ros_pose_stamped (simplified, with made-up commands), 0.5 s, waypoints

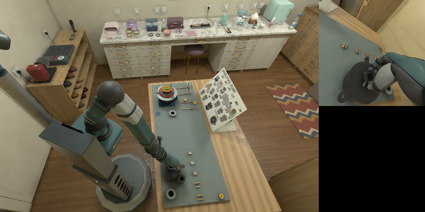R 68 -446 964, 1 0 -100, -3 -100 0, 34, tips 14 22 124, 21 70 125, 4 72 125. Base. Camera -246 -501 1921, 58 24 -78, 37 -93 0
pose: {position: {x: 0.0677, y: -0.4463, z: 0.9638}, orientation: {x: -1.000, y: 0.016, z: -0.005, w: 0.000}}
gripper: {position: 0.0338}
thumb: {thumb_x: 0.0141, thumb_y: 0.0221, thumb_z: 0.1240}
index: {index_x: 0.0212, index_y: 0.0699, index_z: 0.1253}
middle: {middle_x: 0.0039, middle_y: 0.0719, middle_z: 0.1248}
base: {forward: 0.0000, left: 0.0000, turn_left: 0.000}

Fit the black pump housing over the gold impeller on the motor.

pose: {position: {x: 0.0659, y: -0.4471, z: 0.9638}, orientation: {x: -0.987, y: 0.134, z: -0.086, w: -0.011}}
gripper: {position: 0.0193}
thumb: {thumb_x: 0.0185, thumb_y: 0.0471, thumb_z: 0.1169}
index: {index_x: 0.0200, index_y: 0.0537, index_z: 0.1205}
middle: {middle_x: 0.0041, middle_y: 0.0634, middle_z: 0.1221}
base: {forward: 0.0000, left: 0.0000, turn_left: -0.001}
